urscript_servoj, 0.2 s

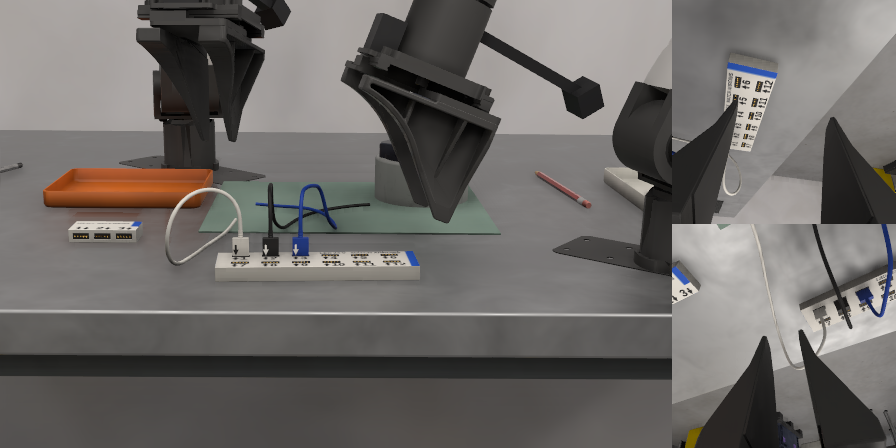R joints 51 15 90 62 94 24, 277 -19 107, 20 12 -97, -45 89 2, 21. L joints 39 -23 135 46 91 -5, 232 171 67, 30 -21 -93, 68 74 5, 62. Camera 826 559 230, -75 -61 -25, -64 77 1
servoj([0.8987, 0.2631, 1.5689, 1.0906, 1.6480, 0.4274]) # right
rq_move(183) # right
servoj([0.6776, -0.4035, 2.3647, 0.8015, 1.5928, -0.0798]) # left
rq_move(44) # left

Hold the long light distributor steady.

servoj([0.9013, 0.2553, 1.5824, 1.0776, 1.6507, 0.4154]) # right
servoj([0.7120, -0.4486, 2.4852, 0.6382, 1.5611, -0.0893]) # left
